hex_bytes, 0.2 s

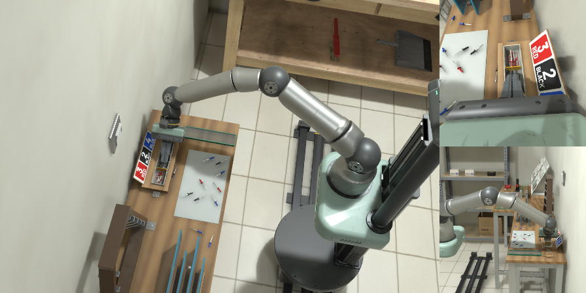R -99 1623 921, -12 71 -69, -99 0 17, 1. Camera 1659, 5 86 52, 100 -6 0

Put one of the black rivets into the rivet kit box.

7B780084D800800800DA9
